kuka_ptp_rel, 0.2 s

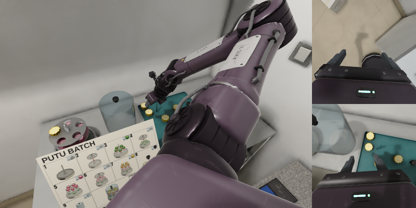R joints 37 116 -79 110 -20 -6 -65, 338 -602 185, 44 -21 -88, -43 -90 0, 60. L joints 22 2 15 76 -54 -93 39, 557 263 84, 10 0 -99, 0 -100 0, 110. Torso joints 855. Base. Head -66 45. Camera 87 -77 749, 28 -65 -70, -92 -40 0

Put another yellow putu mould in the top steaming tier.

R: PTP_REL {A1 -1.15, A2 -1.84, A3 -6.76, A4 -3.13, A5 7.19, A6 -2.57, A7 2.85}
L: PTP_REL {A1 0.03, A2 0.02, A3 -0.01, A4 -0.06, A5 0.01, A6 0.03, A7 -0.01}
